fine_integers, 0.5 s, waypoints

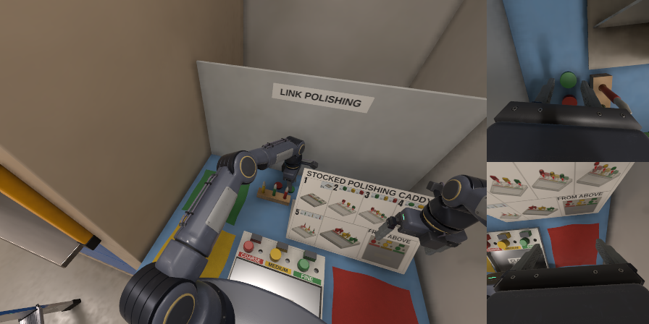R 384 -316 252, 1 0 -100, 0 -100 0, 110. L 651 -9 46, -3 -15 -99, -98 17 0, 52. Base. Camera 49 25 787, 65 22 -73, 32 -95 0
38380,-31574,25246,-31376,7,-80,11000,65098,-867,4598,19376,-23111,1460,5188,0,0,0

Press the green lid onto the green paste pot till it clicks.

38391,-31575,25241,-31380,7,-72,11000,65124,-850,1542,19413,-23174,1495,5188,-3,-2,0
